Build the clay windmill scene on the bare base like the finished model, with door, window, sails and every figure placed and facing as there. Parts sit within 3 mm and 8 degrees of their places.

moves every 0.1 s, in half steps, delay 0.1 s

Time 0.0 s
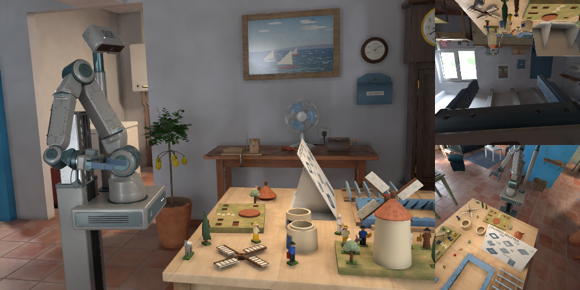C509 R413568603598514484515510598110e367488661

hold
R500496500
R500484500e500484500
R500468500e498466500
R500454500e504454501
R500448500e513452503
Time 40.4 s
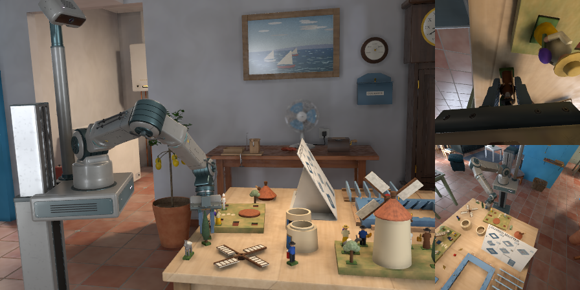C509 R487631597502591458600500505026e446525565

hold
R500486500
R500468502
R502440508500492500500
R504420516500484500500
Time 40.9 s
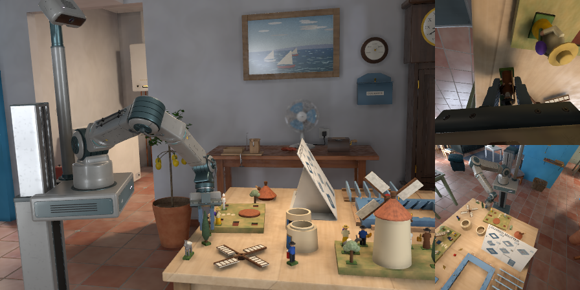C509 R487626598502591458600500506026e445523565

R509404527500474500500
R512400540500466500500e473436515
R519416567500458500500
R526438595500454500500
R531464616500450500500
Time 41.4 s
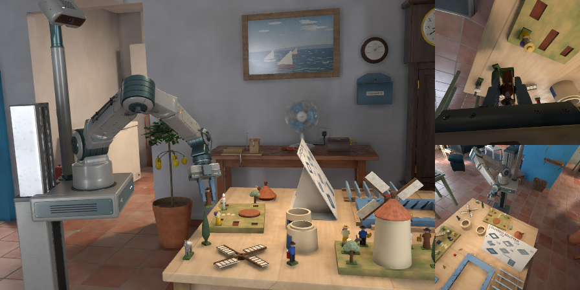C509 R490603610515591461594500535026e439507569

R534482626500446498500
R532494628501444498500
R530500628502444500500
R532502628502444500500e554524559
R532502628502444500500e551528561
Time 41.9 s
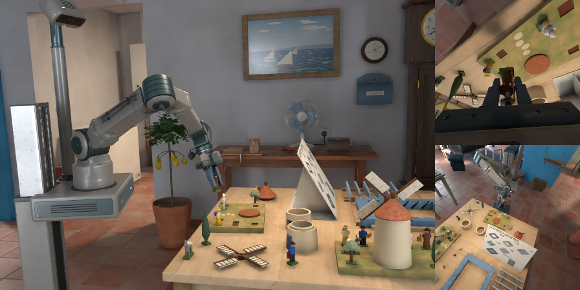C509 R499599643532591472566500576026e452507584

R529510625502448500500e547528564
R526518617502454500500e545534563
R519528592502464500500
R514536564500474500500
R509536535500482498500
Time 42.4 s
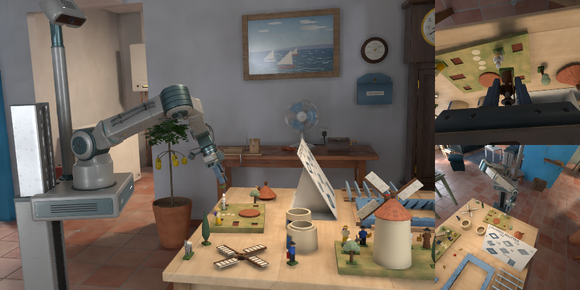C509 R507604672540591487530500595026e465515601

R505536519501486498500
R501546514502486500500
R501558514500486502500
R501556510500492500500
R499540502
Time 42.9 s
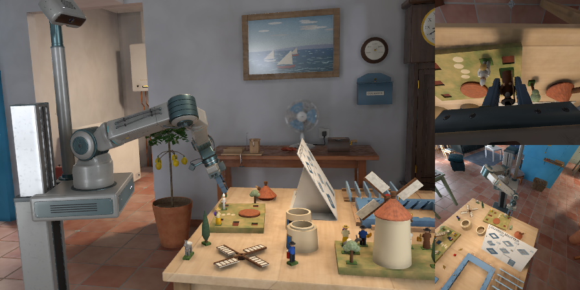C509 R508617678541591493517500599026e469523605

R498518500
R500506500
hold
hold
R504508499
R506520500
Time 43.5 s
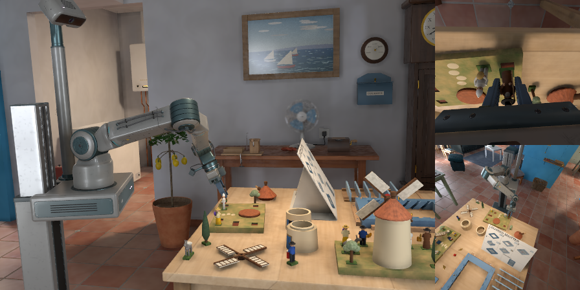C509 R508621678542591493517500599026e471527606

R507524502499502502500
R504522501
R502518500
R500514500
R500508500
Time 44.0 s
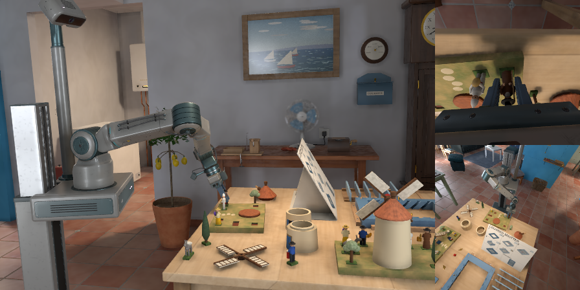C509 R509626678541591492518501598026e472531608

hold
hold
R500502500500500500511
hold
hold
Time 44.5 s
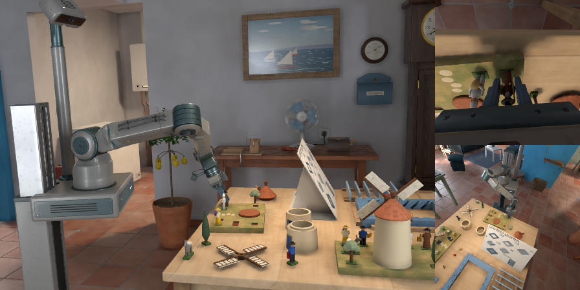C509 R509627678541591492517501598037e472531608

hold
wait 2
R496486501
R494468500
R490444501
R487432499
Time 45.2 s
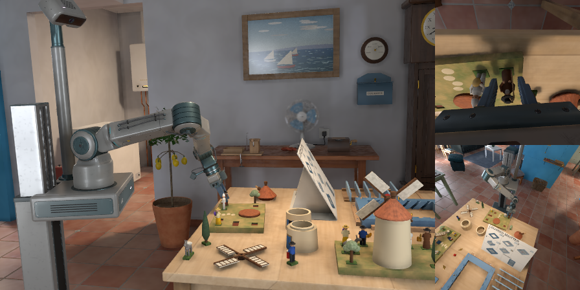C509 R509624679541591492517500598037e472529607

R497438488500504502500
R512456474501512506500e485480475
R530474455504530516500e490500469
R542486444506544523525
R541496448508546525500
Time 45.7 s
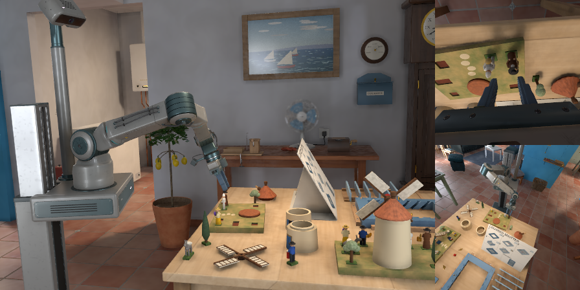C509 R510611673535593490528500596037e468522602

R531502459509540520500
R527502466511538518500
R529502468511540518500
R541504473516548521500e504514499
R552504485522556521500e508518506
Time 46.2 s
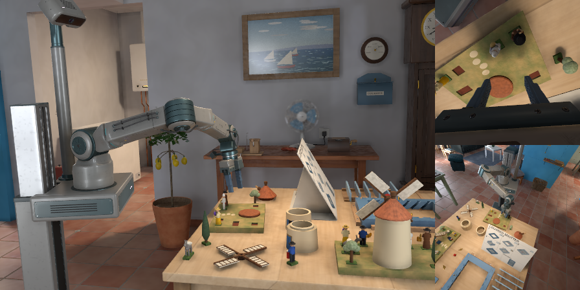C509 R518611662512599490562500578062e468527597

R555502513526562520500e514520523
R552502541530564519500e517522533
R543500565531564515500e514522531
R532500579532564513500e511516528
R528500586533564508500e508510523
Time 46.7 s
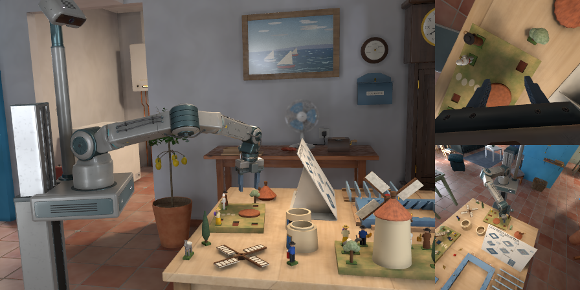C509 R532611667495599514594500533062e471532603

R530498585532560502500e506510515
R527500576527550499500e505512511
R522504563522538498500e505510511
R513512542514520499500
R505516521
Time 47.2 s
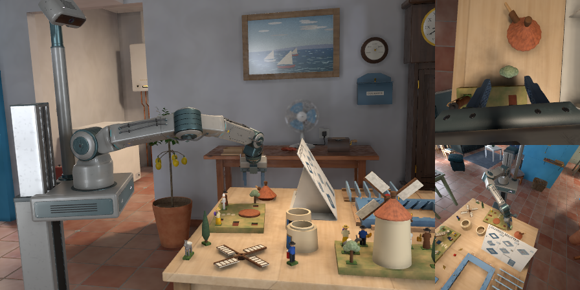C509 R539612688506592540599501484062e473535608

R501512506500502498500
hold
R500500500
hold
R500502500
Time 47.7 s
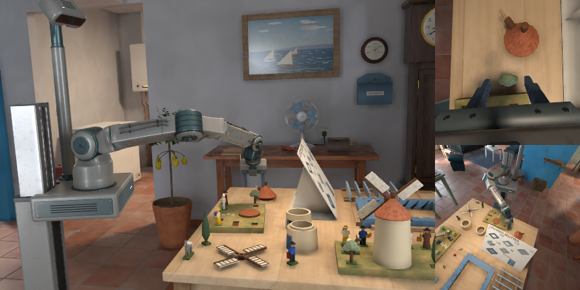C509 R540614691508591541598500481062e474536609

R500514500
R501530504
R502550510
R503562514
R501554512502500500500
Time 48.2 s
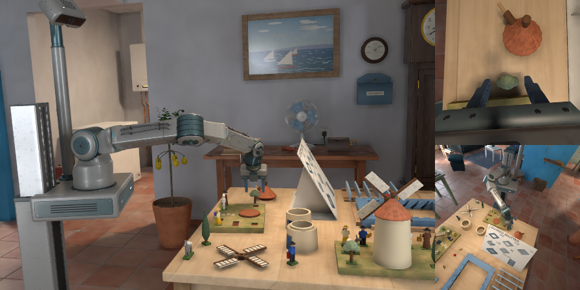C509 R541622692508591541598500481062e474540611

R502538508
R500518502
R500506502
hold
R500500500500500500460
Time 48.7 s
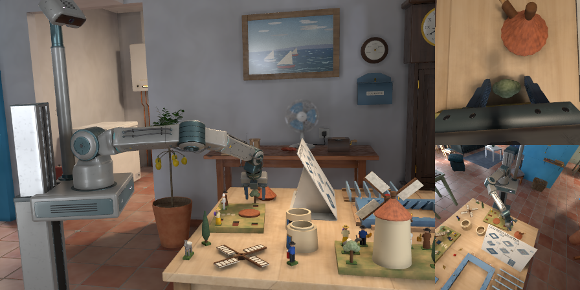C509 R541629693508590542598500481062e475546613

R500500500500500500460
R500500500500500500460
R498500500500500500490
R498500500500500500490
R500500500500500500490
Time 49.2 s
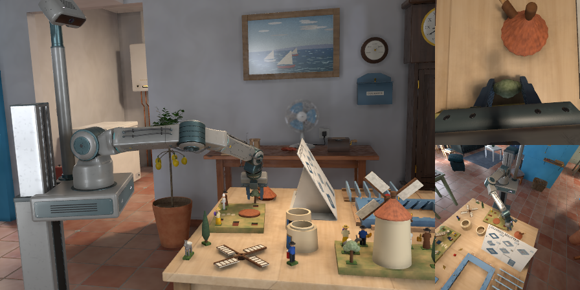C509 R541629693508590542598500481045e475546613

hold
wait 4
R500484500
R500470498
R499456496500504500500
R500454494500508500500
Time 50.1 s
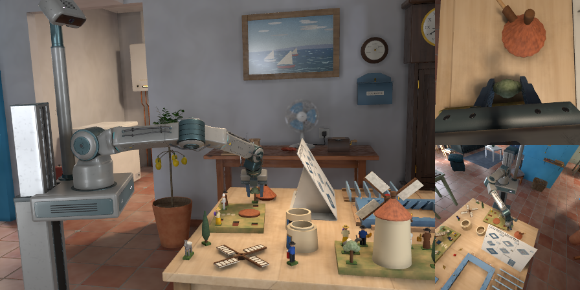C509 R541625693508590542598500481045e475544613

R501462487500510500500
R498474478500514502500
R496482452500526502500
R494486425500538500500
R493488401500552500500e466420449
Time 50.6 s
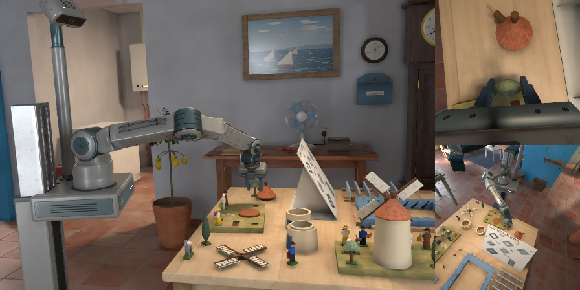C509 R540617686515590540593500464045e473535607

R494492386499564502500e461410460
R493494384499570502500e458420463
R491494385499572502500e460438465
R491494385500572502500e462450464
R491494385500572502500e465466459
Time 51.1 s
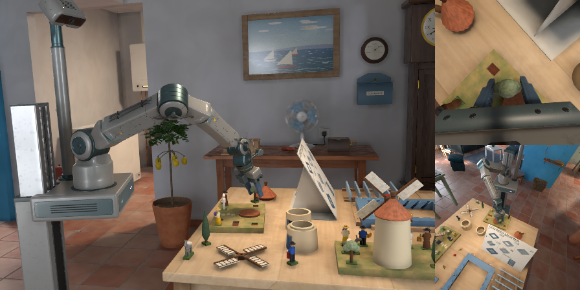C509 R538615656535591524557500418045e463515595

R489496381499574502500e465490445
R489494381499572502500e466512430
R490496385500564500500e467516434
R490498395500552500500e472504455
R491506424500536500500
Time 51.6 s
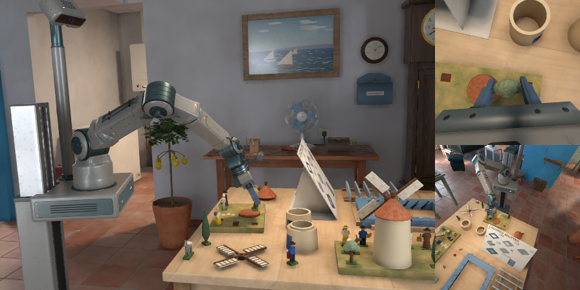C509 R535614625542591500498501400045e453513581

R496512452498520500500
R498522476
R498526492500502500500
R500518500
hold
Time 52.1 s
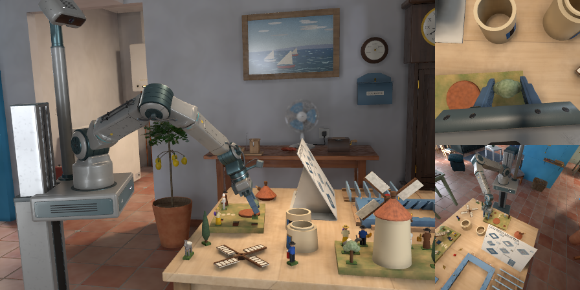C509 R533618615542591494485500401045e451514577

hold
hold
hold
R496510501498502499500
R494520500495502495500
R496524499493502496500
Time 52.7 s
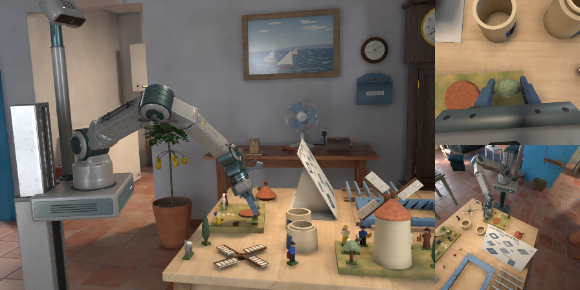C509 R533620616543590493485499401045e452515577

R498522500495502497500
R498520500
R498516499
hold
R500502500
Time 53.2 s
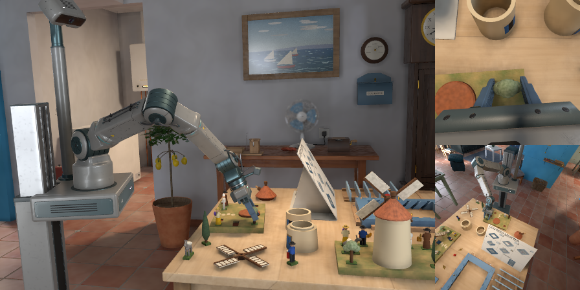C509 R533625615545589490484497401045e454518578

hold
hold
R500502500500500500513
hold
R500502500
hold
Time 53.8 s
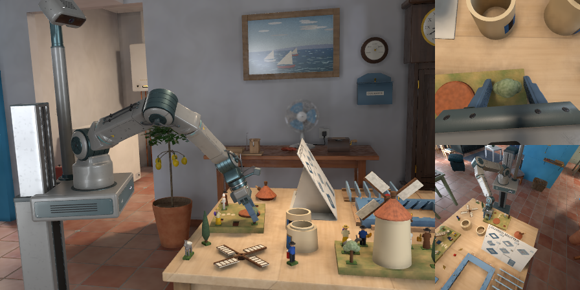C509 R533625615545589489484497401058e454519578

hold
hold
hold
R498496500
R496486501
R492470502
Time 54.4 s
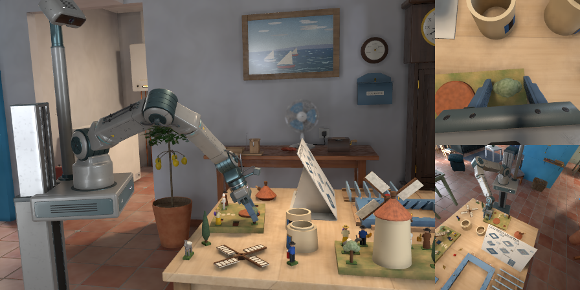C509 R533624615545589490484497401058e454518578

R488450501e478474487
R479436499500498500500e466468480
R463440485500492502500
R443452469501482504483
R421462450503468505500
